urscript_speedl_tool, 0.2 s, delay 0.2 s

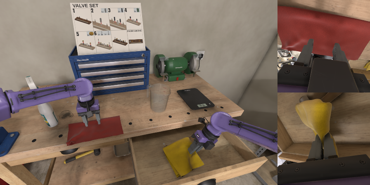R 266 603 360, -38 93 -6, 91 38 14, 9. L -234 498 452, 0 100 0, 97 0 24, 50. Base. Head 10 35. Camera 1436, 0 57 82, 100 0 0

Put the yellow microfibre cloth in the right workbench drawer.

speedl(in_tool([0.003, 0.117, 0.016, 0.00, 0.00, 0.00]), a=5) # right
rq_move(242) # right
speedl(in_tool([0.000, 0.000, 0.000, 0.00, 0.00, 0.00]), a=5) # left
rq_move(120) # left
set_base([0.000, 0.000, 0.00])
set_head([0.00, 0.00])
